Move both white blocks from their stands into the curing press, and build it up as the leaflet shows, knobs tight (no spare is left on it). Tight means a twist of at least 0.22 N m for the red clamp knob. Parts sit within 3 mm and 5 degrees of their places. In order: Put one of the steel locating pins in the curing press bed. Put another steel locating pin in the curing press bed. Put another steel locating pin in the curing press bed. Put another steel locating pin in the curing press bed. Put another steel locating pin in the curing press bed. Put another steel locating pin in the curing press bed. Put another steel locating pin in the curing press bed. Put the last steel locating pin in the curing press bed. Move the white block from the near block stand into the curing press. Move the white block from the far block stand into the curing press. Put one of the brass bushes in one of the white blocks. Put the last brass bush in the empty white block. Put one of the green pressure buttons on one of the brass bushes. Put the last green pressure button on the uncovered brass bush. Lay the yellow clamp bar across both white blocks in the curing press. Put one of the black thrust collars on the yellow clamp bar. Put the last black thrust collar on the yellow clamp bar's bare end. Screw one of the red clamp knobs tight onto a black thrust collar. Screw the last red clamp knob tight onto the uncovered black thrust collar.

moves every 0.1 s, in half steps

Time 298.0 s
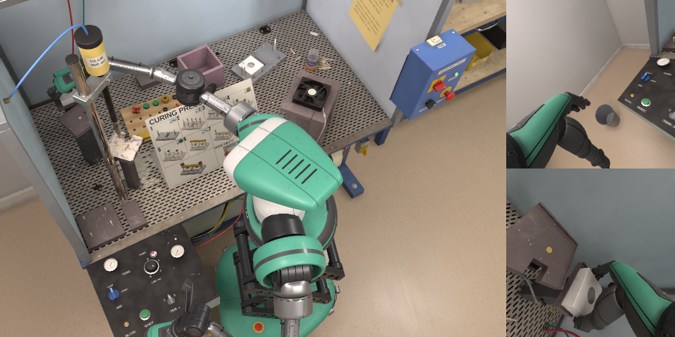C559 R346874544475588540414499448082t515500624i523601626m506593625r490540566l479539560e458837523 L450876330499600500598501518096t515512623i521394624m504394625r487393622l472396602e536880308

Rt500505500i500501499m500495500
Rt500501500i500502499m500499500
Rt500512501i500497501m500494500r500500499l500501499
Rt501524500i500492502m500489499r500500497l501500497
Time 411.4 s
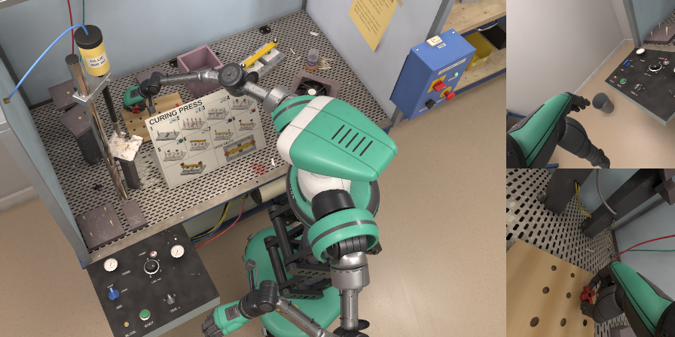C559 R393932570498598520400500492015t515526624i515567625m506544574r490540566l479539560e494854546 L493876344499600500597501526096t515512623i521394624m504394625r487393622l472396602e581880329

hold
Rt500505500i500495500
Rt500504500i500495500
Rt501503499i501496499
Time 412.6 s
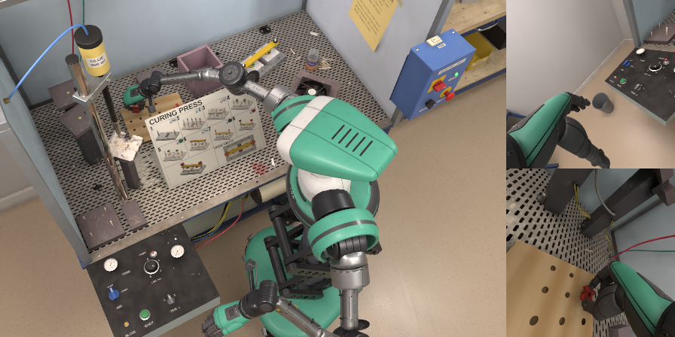C559 R394930570498598520400500492006t515532624i516561625m506544567r491540559l479540554e495853547 L493876344499600500597501526096t515512623i521394624m504394625r487393622l472396602e581880329

R505460503m500500497r500501497l500501498
R520440509500508500500
R542426520500516500500m500500497l500501498
R561420530500524500500r499501499
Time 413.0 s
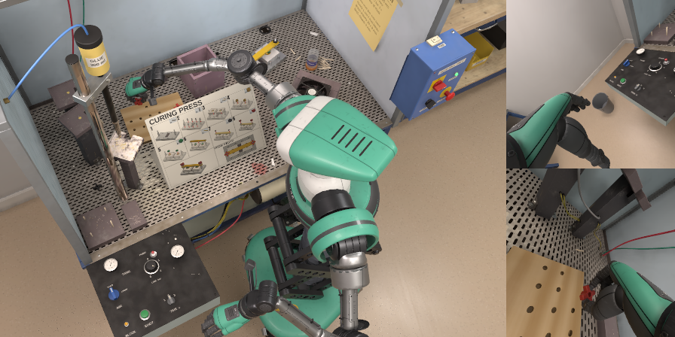C559 R399918573499598521400499500006t515532624i516561625m506544564r491541557l479541551e502846554 L493876344499600500597501526096t515512623i521394624m504394625r487393622l472396602e581880329

R577426537499530498500
R587434543499536498500
R592444546499538498500m500501499r500502499l500501500
R595452546499538498500
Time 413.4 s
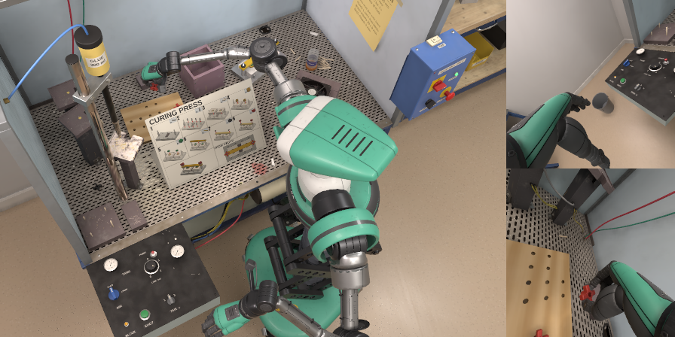C559 R416905581504598520403499524006t515532624i516561625m507545563r490543556l478542551e519841565 L493876344499600500597501526096t515512623i521394624m504394625r487393622l472396602e581880329

R597456549499540498500e586502525
R599462551499540498500e583508522
R602468551500540497500e579512518
R600470550500540497500e577506509
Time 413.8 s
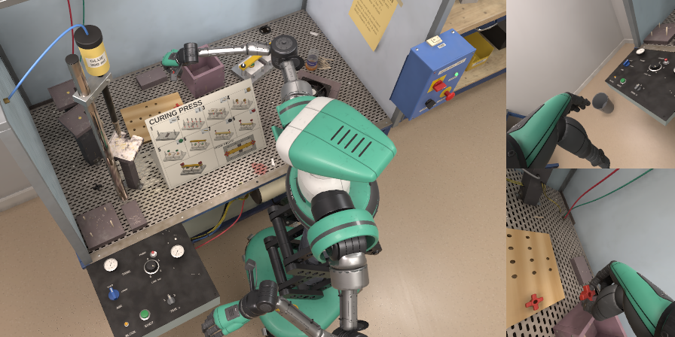C559 R436898591509598518413499550006t515532624i516561625m507545563r490543556l478542551e537843569 L493876344499600500597501526096t515512623i521394624m504394625r487393622l472396602e580880328

R602474551499542498500e572506506
R602482551499542498500e568508501
R602484551500540497500e566508498
R602490551500540497500e563508495
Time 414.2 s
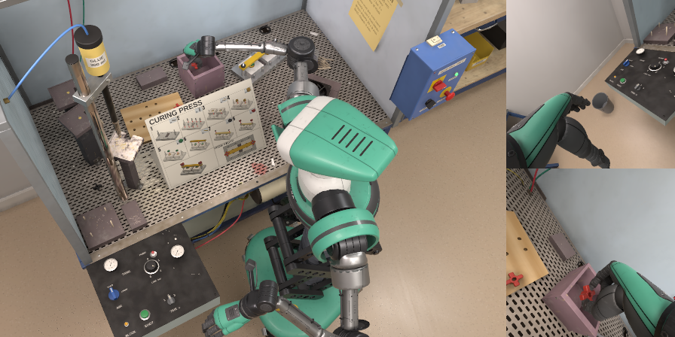C559 R454894600513598515428499569006t515532624i516561625m507545563r490543556l478542551e551844570 L493876344499600500597501526096t515512623i521394624m504394625r487393622l472396602e581880329

R602490551499542498500
R603498553499542498500
R602502551500540497500
R602510551500540497500e550506488
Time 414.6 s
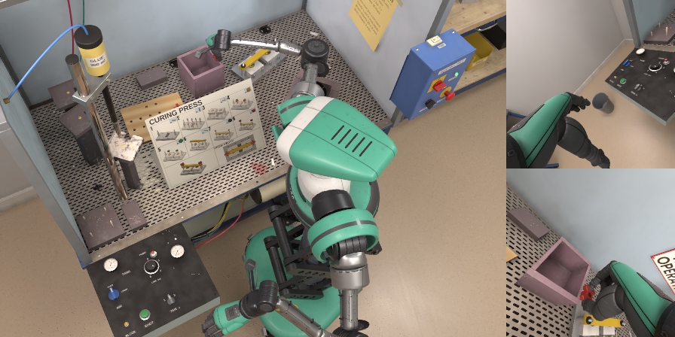C559 R475894610517598510451500587006t515532624i516561625m507545563r490543556l478542551e564845568 L493876344499600500597501526096t515512623i521394624m504394625r487393622l472396602e580880328

R600518550500540497500
R596530548499538498500
R587542543499534498500
R566548534500526500500
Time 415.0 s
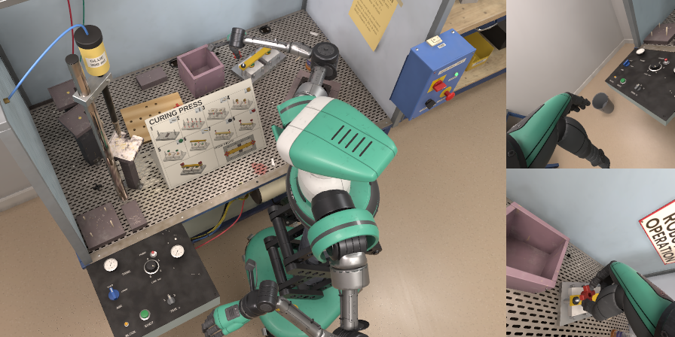C559 R496901620520598504478501597006t515532624i516561625m507545563r490543556l478542551e572846565 L493876344499600500597501526096t515512623i521394624m504394625r487393622l472396602e580880328

R543548521502518499500
R523542512502510499500
R511534507e502510499
R504522502
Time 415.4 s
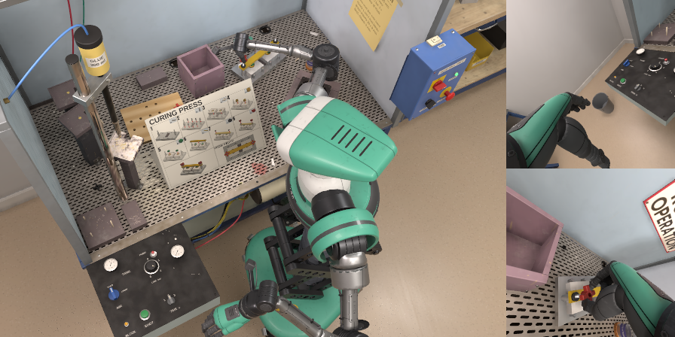C559 R500908623520598503484500599006t515532624i516561625m507545563r490543556l478542551e574847565 L493876344499600500597501526096t515512623i521394624m504394625r487393622l472396602e581880329

R502512499
hold
hold
hold
R498502501
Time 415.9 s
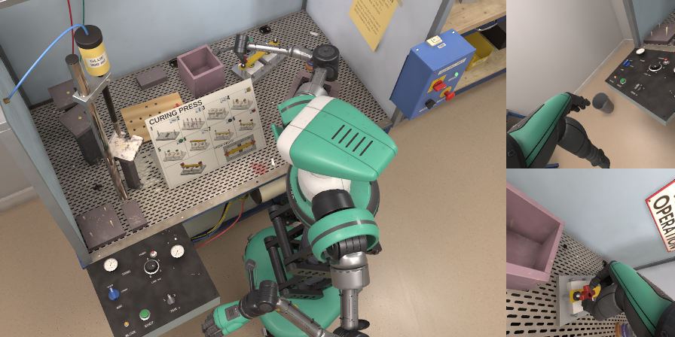C559 R501910623520598503484500599006t515532624i516561625m507545563r490543556l478542551e574847565 L493876344499600500597501526096t515512623i521394624m504394625r487393622l472396602e581880329

R498506501
R500508500
R501508502
R504508502
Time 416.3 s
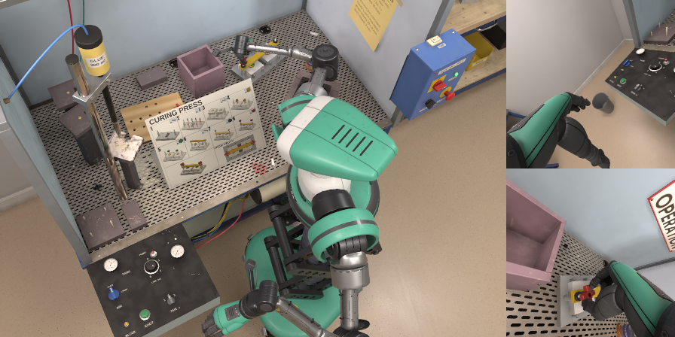C559 R501912623520598503484500599006t515532624i516561625m507545563r490543556l478542551e573848565 L493876344499600500597501526096t515512623i521394624m504394625r487393622l472396602e581880329

R501506502
hold
hold
R500500500
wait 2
R500500500
R500504500
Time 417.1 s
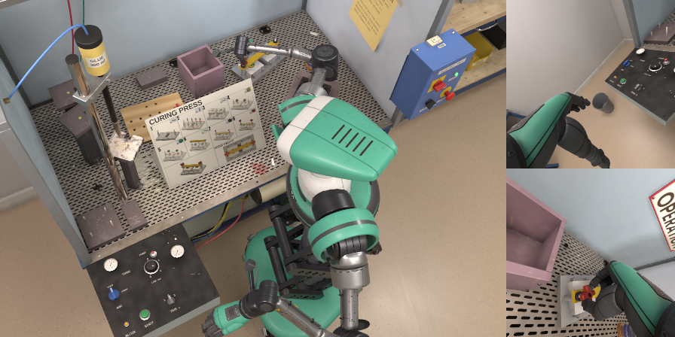C559 R501912623520598503484500599006t515532624i516561625m507545563r490543556l478542551e573848565 L493876344499600500597501526096t515512623i521394624m504394625r487393622l472396602e581880329

R500506500
R500506500
R500504500
hold
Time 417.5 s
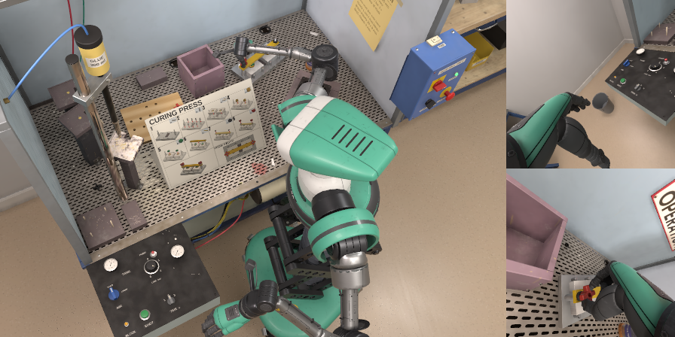C559 R501914623520598503484500599006t515532624i516561625m507545563r490543556l478542551e573848565 L493876344499600500597501526096t515512623i521394624m504394625r487393622l472396602e581880329

hold
R500500500500516500500t504526490i504476490m500500501r500499501
R500500500500532500500t506538481i507466481
R499500498500538500500t506538480i506465480
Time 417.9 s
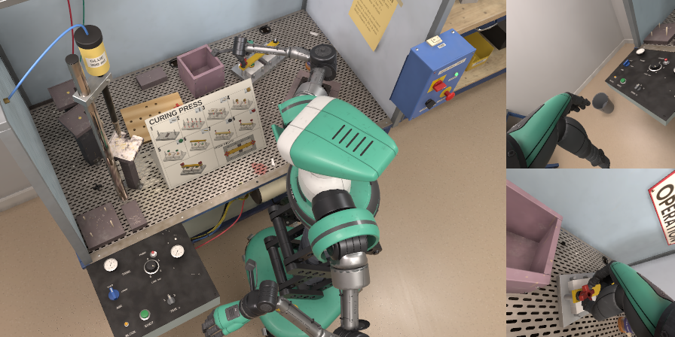C559 R501914623521598502491500600005t515532624i519560625m507545563r490543556l478542551e571848566 L493876344499600500597501526096t515512623i521394624m504394625r487393622l472396602e581880329

R497500500500540500500t506538480i504464479r500501500
R500500500499540498500t507538480m500500499
R500500500499540498500i507464480r500501499e465510508
R500500500500540500500
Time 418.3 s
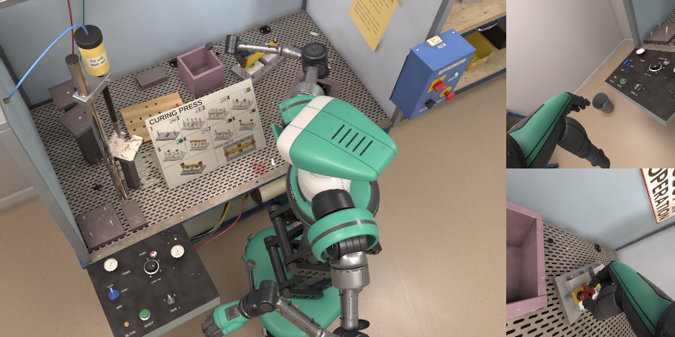C559 R501914623520598495521500598004t514534624i516560625m507545563r490543556l478542551e564849568 L493876344499600500597501526096t515512623i521394624m504394625r487393622l472396602e581880329

R500500500500540500500
R500500500500540500500
R501500502500536500500t505529487i505471486
R503498500502524506500t501510497i501490497
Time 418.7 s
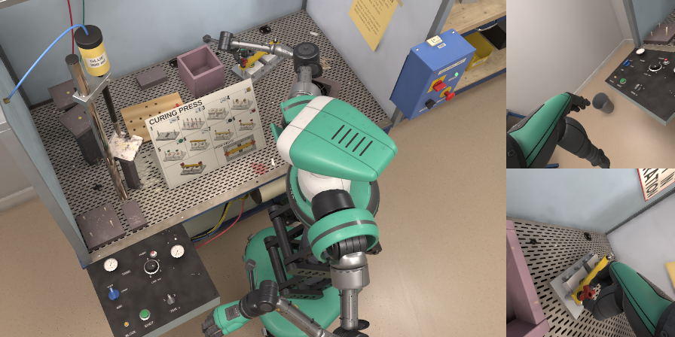C559 R501914623518598490547500588004t515534624i516560625m507545563r490543556l478542551e557850569 L493876344499600500597501526096t515512623i521394624m504394625r487393622l472396602e581880329

R504498499506510513500t500499500i500501500
R507498499510502518500t500499500i500501500
R508498501511500517500t500499500i500501500
R508498501511500517500t500499500i500502500
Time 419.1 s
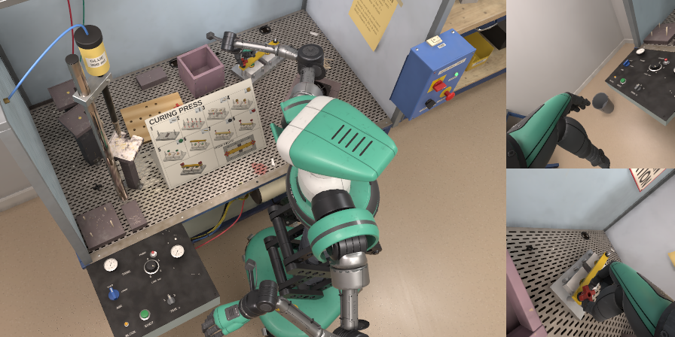C559 R501913623507600495551501586009t515530624i516562625m507545563r490543556l478542551e562851568 L493876344499600500597501526096t515512623i521394624m504394625r487393622l472396602e581880329

R505500506510498515500t500495500i500506500m500500502r500499501l500499501
R492500522506486511500t500489500i499513500r500500503l500500503
R481500539501472504500t500488499i499510500m500498507r500499504l500499504
R484500550501466502500t502491499i499505500m500498508r500496505l501497504e496502501
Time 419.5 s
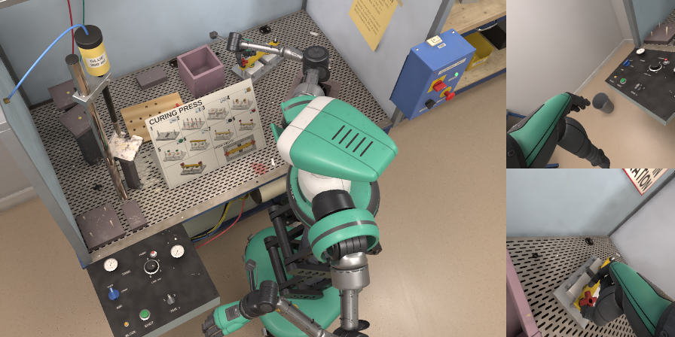C559 R500913627500600499543501590026t512518624i515574625m507544566r490543559l478541554e565851567 L493876344499600500597501526096t515512623i521394624m504394625r487393622l472396602e581880329

R499500550500464500500t504496500m500499507r500498506l501498505e510504497
R520500538500464500500t504502500m500500504
R535500523501464502500t503505500m500500503r500501503
R542500501501466502500t499509500r500500502l500500501
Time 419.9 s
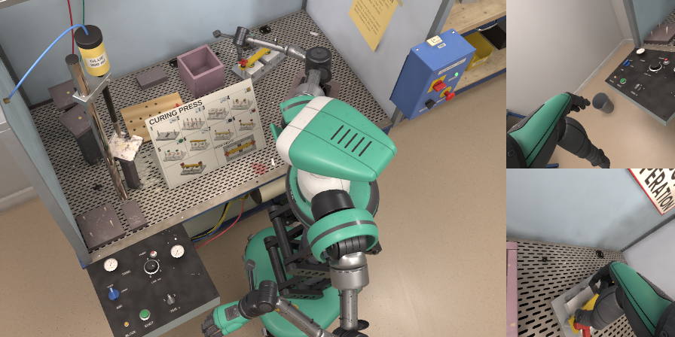C559 R500913634500600499522501598034t520510624i515574625m507543573r490541564l479539558e569852566 L493876344499600500597501526096t515512623i521394624m504394625r487393622l472396602e581880329

R542502481500468500500t494509500l500500501
R528502462500474500500t492504500
R509502451500484500500t490499500
R483500454500492500500t493497501
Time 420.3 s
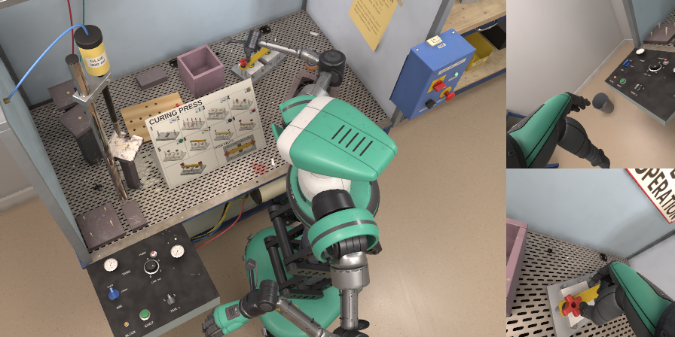C559 R507914631499600500503500600020t517524623i515574625m507543574r490540566l478539559e580851561 L493876344499600500597501526096t515512623i521394624m504394625r487393622l472396602e580880329

R466502465t495495501
R453502487500496500500t499495501e472506513
R451500507t502496501e461510516
R462500526500498500500t504497501
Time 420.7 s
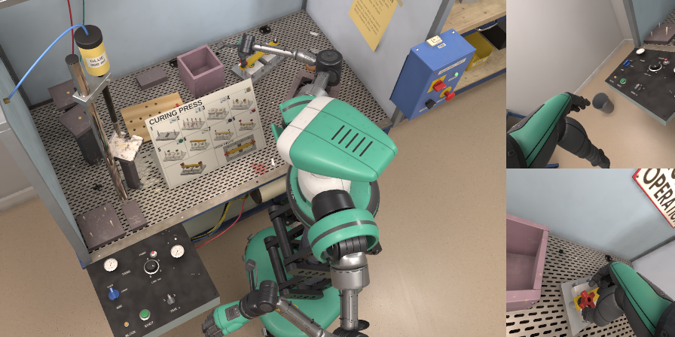C559 R499914626500600500499500600026t508518624i515574625m507543574r490540566l478539559e576852563 L493876344499600500597501526096t515512623i521394624m504394625r487393622l472396602e581880329

R478500539t506499500
R500500547500498500500t507502500
R518500544t506506500
R538500528t504508499
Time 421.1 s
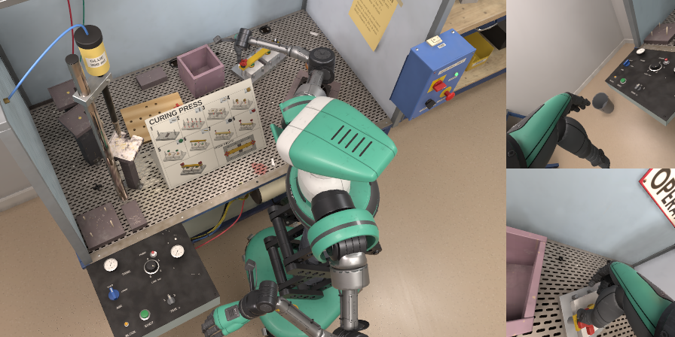C559 R496914633500600499498501600031t516512625i515574625m507543574r490540566l478539559e571852565 L493876344499600500597501526096t515512623i521394624m504394625r487393622l472396602e581880329

R549500509500498500500t500509499
R547500488t498507499
R540500470t495503500
R519502456500498500500t494499500
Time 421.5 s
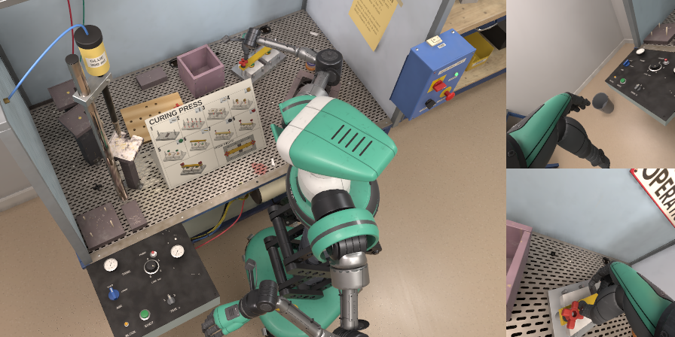C559 R505914633500600499497501600018t519526623i515574625m507543574r490540566l478539559e578851562 L493876344499600500597501526096t515512623i521394624m504394625r487393622l472396602e581880329

R498502453500496500500t495496501
R474502462t496494501e502504499
R460500476t499493501e481510508
R451500497500498500500t500493500
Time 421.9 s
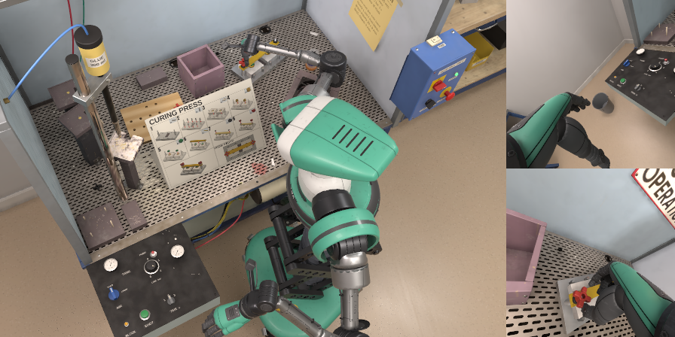C559 R502914625500600500495500600021t511522624i515574625m507543574r490540566l478539559e579852562 L493876344499600500597501526096t515512623i521394624m504394625r487393622l472396602e581880329

R454500517t502494500
R467498535500496500500t504497500
R486500545t505500500
R511500545t505504500
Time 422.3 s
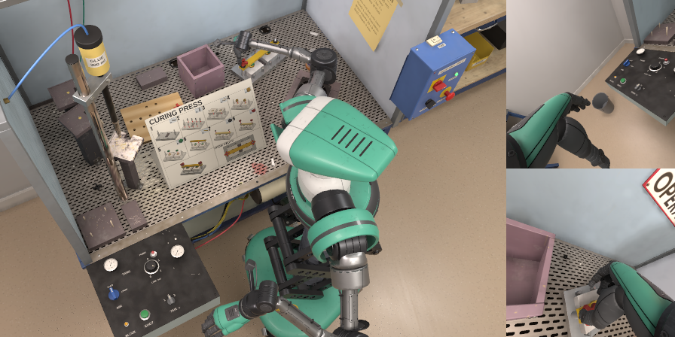C559 R495914631500600499493501600031t513512624i515574625m507543574r490540566l478539559e572852565 L493876344499600500597501526096t515512623i521394624m504394625r487393622l472396602e581880329

R530500537501498502500t504507500
R544500519t501508500
R551500499t498508500
R543500477500498500500t495505500
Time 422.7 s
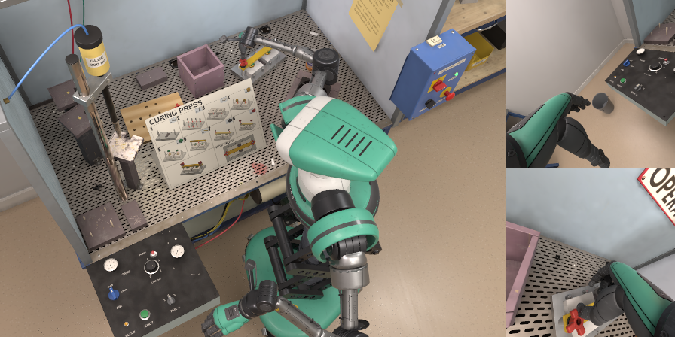C559 R502914635499600500492500600022t521522624i515574625m507543574r490540566l478539559e575851563 L493876344499600500597501526096t515512623i521394624m504394625r487393622l472396602e581880329

R531500462t494500500
R506502454t494497500e527504486
R484502456500498500500t496495500e512506493
R463502468500496500500t498494501e487508506
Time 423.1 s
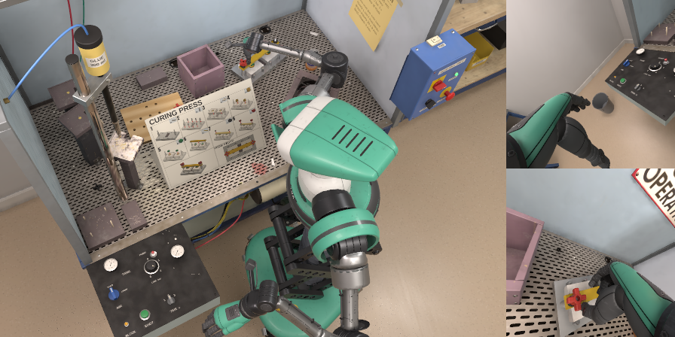C559 R505914627499600500491500600020t513524624i515574625m507543574r490540566l478539559e581852561 L493876344499600500597501526096t515512623i521394624m504394625r487393622l472396602e581880329

R455500486t500494501
R454500507499498498500t502494501
R462500526500498500500t504496500
R479500541500498500500t505499500
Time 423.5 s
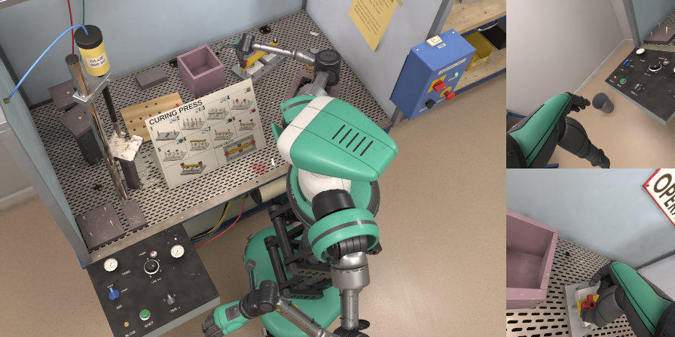C559 R496914627500600499489501599029t511515625i515574625m507543574r490540566l478539559e575852564 L493876344499600500597501526096t515512623i521394624m504394625r487393622l472396602e581880329

R498500548500498500500t506503500
R521498542t504506500
R537500529501498502500t502508500
R548500508t499508499
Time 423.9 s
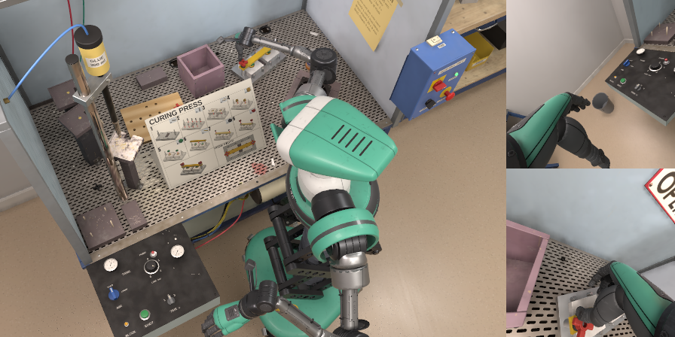C559 R498914635499600499488501599028t520516625i515574625m507543574r490540566l478539559e573851564 L493876344499600500597501526096t515512623i521394624m504394625r487393622l472396602e581880329

R550500488502498499500t496506499
R537500467
R520502455500498500500t494498500e536506481
R493502454500496500500t496496501
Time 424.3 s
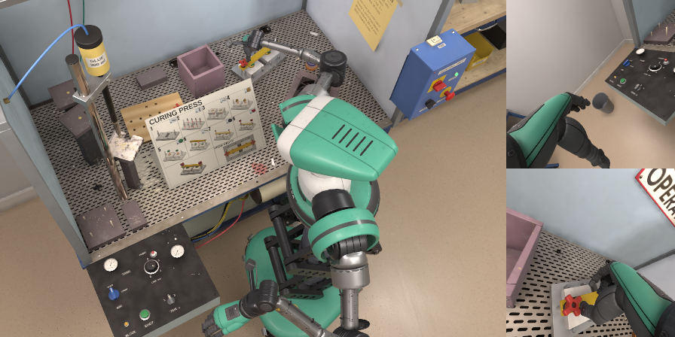C559 R505914631500600500487500599019t517525623i515574625m507543574r490540566l478539559e581851561 L493876344499600500597501526096t515512623i521394624m504394625r487393622l472396602e581880329

R473502460t497495501
R457500479t500494501
R452500498500498500500
R457500520t503496500
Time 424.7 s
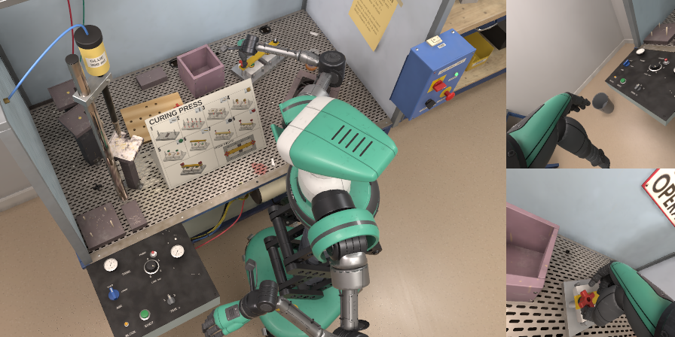C559 R499915625500600500485500599025t510519624i515574625m507543574r490540566l478539559e578852562 L493876344499600500597501526096t515512623i521394624m504394625r487393622l472396602e580880328

R467500532498498501500t505498500
R480498527t506502500
Rt507507500
Rt507511500
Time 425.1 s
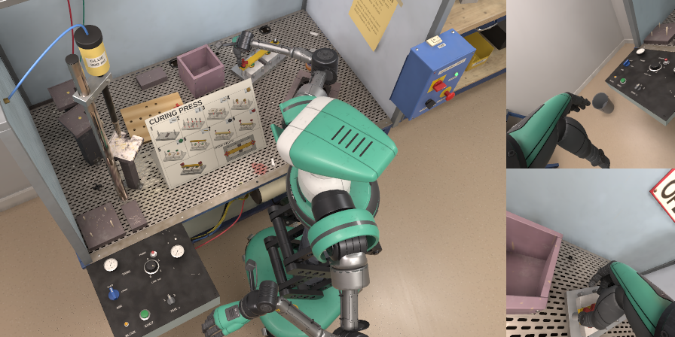C559 R494915629500600499484501599035t512509624i515574625m507543574r490540566l478539559e573851564 L493876344499600500597501526096t515512623i521394624m504394625r487393622l472396602e581880328

Rt506513500
Rt505515500
R503502503502500499500t501511499
R498500494502492499500t499506499
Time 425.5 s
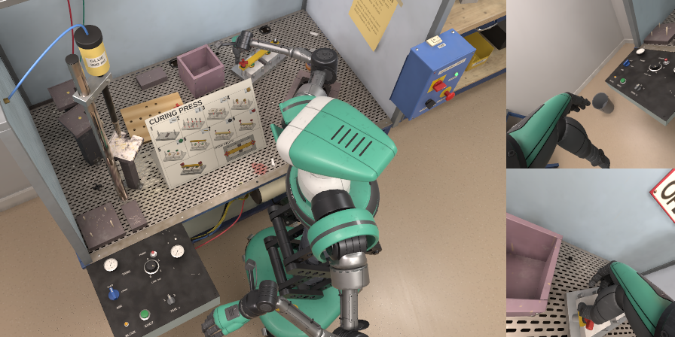C559 R494915630500600500484500599021t519523624i515574625m507543574r490540566l478539559e573851564 L493876344499600500597501526096t515512623i521394624m504394625r487393622l472396602e581880329

R490500482500476500500t497499500
R493498472500464500500t496495500e525500490
R503498466500460500500e536504484
R524500473500460500500
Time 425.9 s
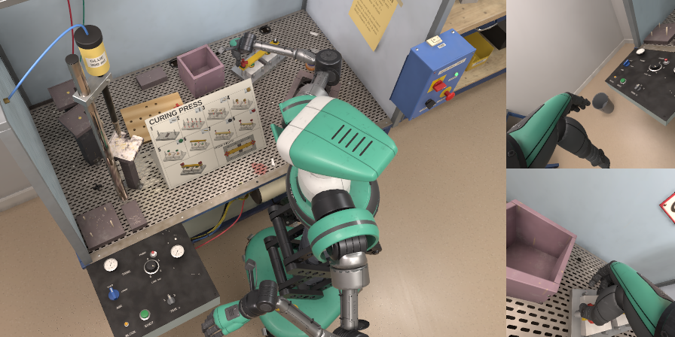C559 R493914625500600500464500593023t516521624i515574625m507543574r490540566l478539559e577851562 L493876344499600500597501526096t515512623i521394624m504394625r487393622l472396602e581880329

R547502485498460501500
R550500495498470501500t500499500e546474478
R531498500500484500500
hold
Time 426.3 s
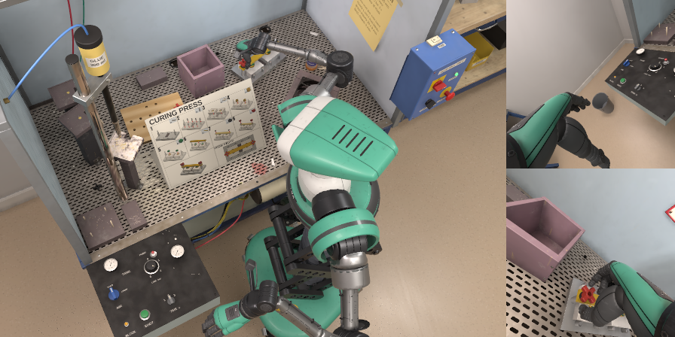C559 R501915623500600500445500584024t516519624i515574625m507543574r490540566l478539559e586848558 L493876344499600500597501526096t515512623i521394624m504394625r487393622l472396602e581880329

hold
hold
R500500500498488501500e501482502
R500498500498476501500e498470504
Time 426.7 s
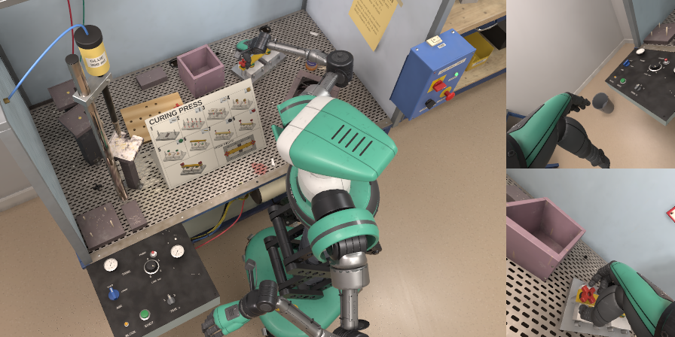C559 R501915623500600500443500582024t515519624i515574625m507543574r490540566l478539559e586847559 L493876344499600500597501526096t515512623i521394624m504394625r487393622l472396602e581880329

R501498502500470500500
R498500501500468500500t499502500i500497500
R498498501500468500500t499504500i500495500
R498498501500470500500t500504500i500495500
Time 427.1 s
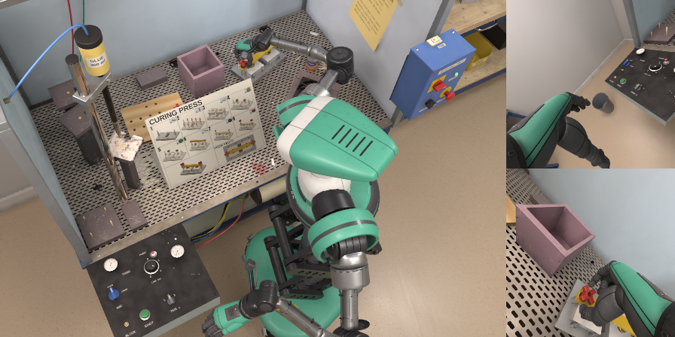C559 R501915623500600500428500569023t515520624i515573625m507543574r490540566l478539559e585844559 L493876344499600500597501526096t515512623i521394624m504394625r487393622l472396602e581880329

R500500500501482502500t500504500i500495500
R500500500500496500500t500503500i500495500
R502500499500524500500t500503500i500495500
R500500497500550500500t500503500i500495500
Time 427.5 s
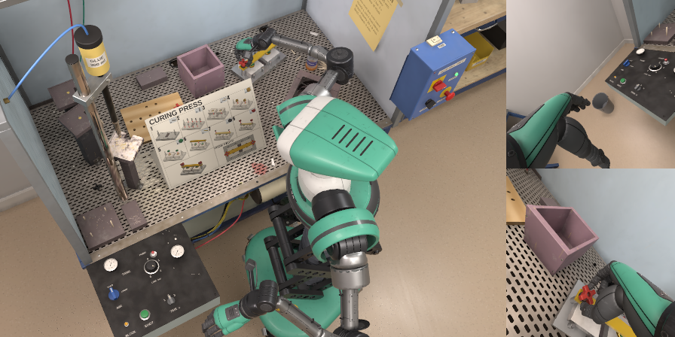C559 R501915623500600500425500566014t515525624i515566626m507543574r490540566l478539559e585844559 L493876344499600500597501526096t515512623i521394624m504394625r487393622l472396602e581880329

R500500497500566500500t500503500i500495500e494488505
R500500500500570500500t500501500i500499499
R500500503500570500500t503514497i503483495m500500498r500500499l500500499
R500500503500570500500t505529490i505469487m500500497r500500497l501500497
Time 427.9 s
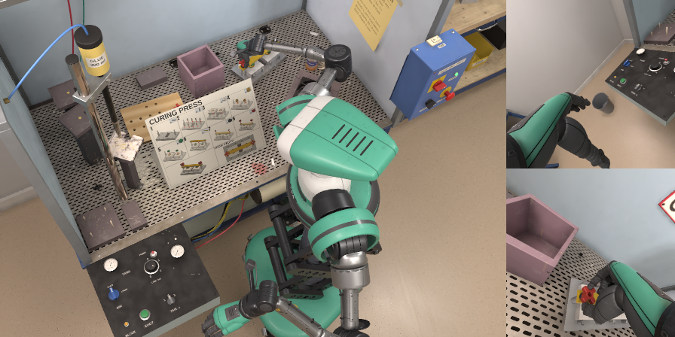C559 R501915623500600500462500592012t512527624i516564625m507543574r490540566l478539559e583843561 L493876344499600500597501526096t515512623i521394624m504394625r487393622l472396602e581880329

R500498500500570500500t507540481i507460478m500500497
R499498498500570500500t509536483i506463479m500500497r500500497l501501497
R499498498500570500500m500500497r500500497l500500498e450514521
R502496499499570498500t515534484m500500497l500500498
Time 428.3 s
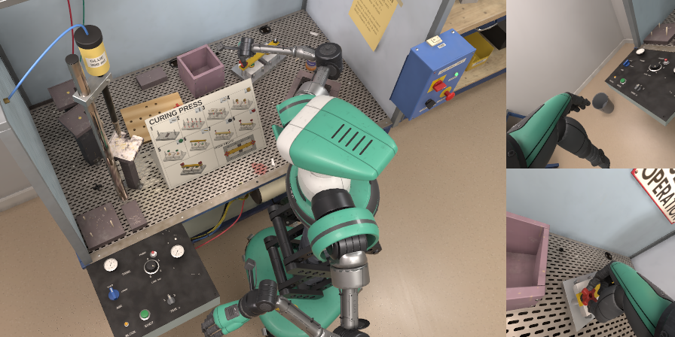C559 R500915623499600500503500600001t504534622i518557624m507543570r490540562l479540556e575845564 L493876344499600500597501526096t515512623i521394624m504394625r487393622l472396602e581880329

R502496499499570498500t518535483i506465479m500500497r500500497l500500498
R502496499499564498500t519536483i506464479m500500497l500501498
R502496496499542498500m500500497r500501497l500501498
R502496496499520498500t521537482m500500497l500501498
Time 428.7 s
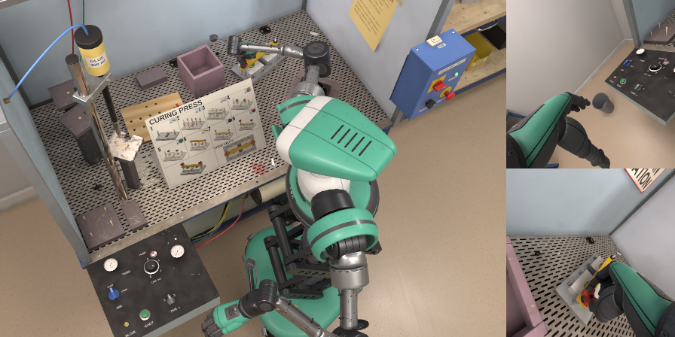C559 R500915624499600501547500588000t501535621i518556625m507543566r491541559l479541553e566847567 L493876344499600500597501526096t515512623i521394624m504394625r487393622l472396602e580880328

Rt522538482i506463478r499501498l500501498
hold
Rt524538481m500501499r499501499
R502498499500500500500t525539480i507461476
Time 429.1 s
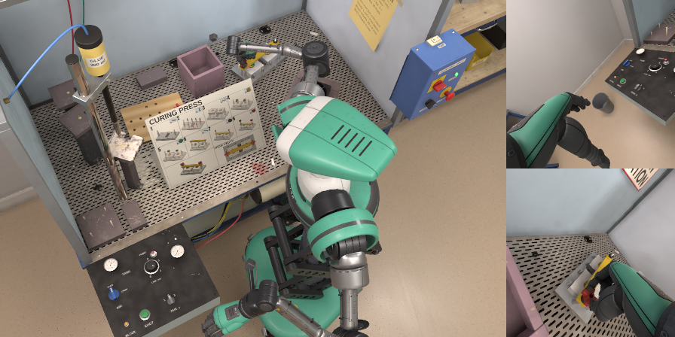C559 R500915624499600501549500587000t501536621i518556625m507543564r490541557l478542551e565847568 L493876344499600500597501526096t515512623i521394624m504394625r487393622l472396602e580880328

hold
hold
hold
R500500500500500500500t526539480m500501499r500501499
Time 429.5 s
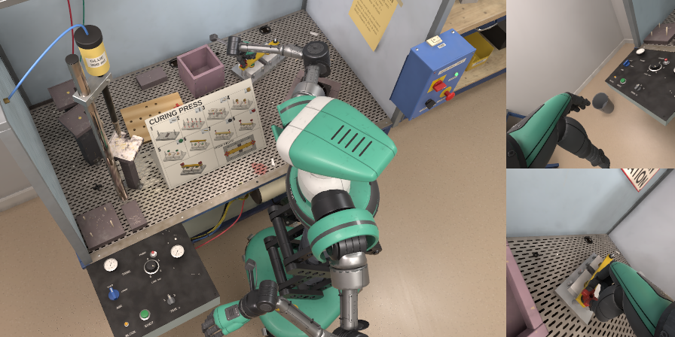C559 R500915624498600502548499588000t501535621i518556625m507544563r490542556l478542551e566847567 L493876344499600500597501526096t515512623i521394624m504394625r487393622l472396602e580880328

hold
Rt527540479
hold
Rt520530488i504470484
Rt507509499i501491497
Rt500499500i500501500
Ri500502500
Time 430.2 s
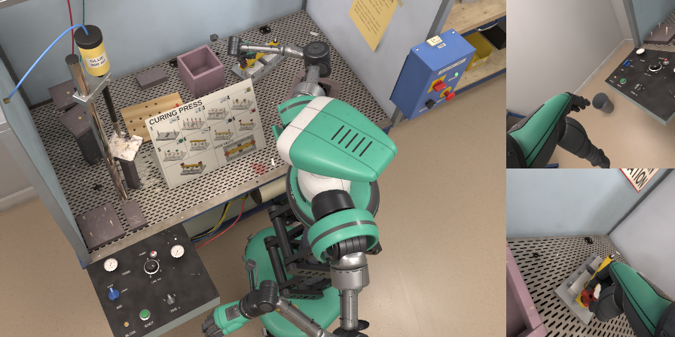C559 R500915624498600503548499588002t501534622i519556626m507545562r490543556l478542551e566846567 L493876344499600500597501526096t515512623i521394624m504394625r487393622l472396602e580880328

Rt501499500i499502500
Rt502498500i499502500
Rt506494501i499507500m500499502r500499502l500499501
Rt512487502i498515500m500498507r500499504l500499503
